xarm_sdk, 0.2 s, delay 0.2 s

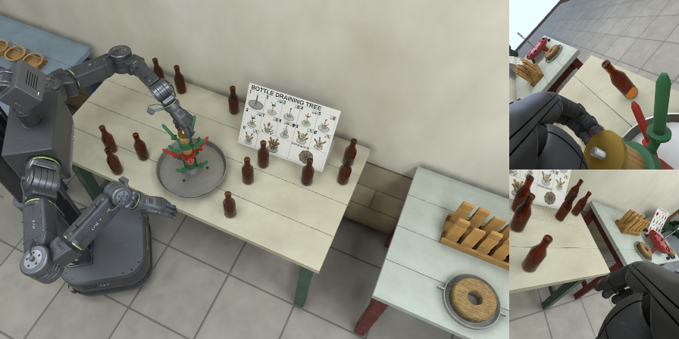R 439 -330 348, 0 0 -100, 100 0 0, 81, tips 13 -10 103, 18 89 104, 3 90 105, -11 90 102, -24 88 86. L 542 57 276, 0 0 -100, -69 72 0, 39, tips 12 -11 104, 19 -63 105, 5 -62 104, -9 -36 47, -18 -35 43. Base. Camera 666 -1094 1727, 7 54 -84, 99 -16 -1
right.set_servo_cartesian([439.4, -330.2, 348.2, -179.9, 0.0, 90.0])
right.set_gripper_position(850)
right.move_thumb(12.5, -10.4, 103.3)
right.move_index(17.8, 89.0, 104.3)
right.move_middle(3.3, 89.6, 105.3)
right.move_ring(-10.6, 89.9, 102.2)
right.move_little(-23.7, 87.8, 85.8)
left.set_servo_cartesian([541.9, 57.5, 275.9, 179.8, -0.2, -136.1])
left.set_gripper_position(414)
left.move_thumb(12.3, -10.6, 104.5)
left.move_index(19.4, -63.1, 105.2)
left.move_middle(4.9, -61.8, 104.3)
left.move_ring(-8.8, -35.7, 46.9)
left.move_little(-18.3, -35.1, 42.7)
base.move(0.0, 0.0, 0.0)

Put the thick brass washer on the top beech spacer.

right.set_servo_cartesian([439.8, -330.3, 348.2, -179.9, 0.0, 90.0])
left.set_servo_cartesian([541.9, 57.1, 277.2, 179.7, -0.2, -136.1])
left.set_gripper_position(478)
left.move_thumb(12.1, -6.9, 104.5)
left.move_index(19.5, -66.9, 105.7)
left.move_middle(4.9, -65.4, 104.8)
left.move_ring(-8.5, -35.5, 47.0)
left.move_little(-17.7, -34.4, 43.2)
base.move(-0.1, 0.2, 0.0)
